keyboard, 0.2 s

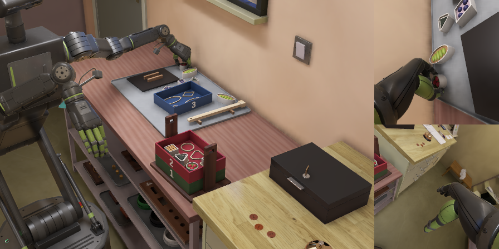R -277 834 1210, 0 100 0, 65 0 -76, 96, tips 15 -12 123, 21 106 124, 4 106 125, -13 107 122, -28 104 102. L -13 1082 2271, 10 90 42, -91 -9 41, 22, tips 15 -21 124, 15 -72 125, 6 -44 68, -10 -40 60, -21 -40 55. Base. Camera 1108, 0 54 84, 100 0 0

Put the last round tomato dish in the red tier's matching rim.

L> d1 r3 x15 middle 0 0 -1 ring 0 0 -1 little -1 0 -2
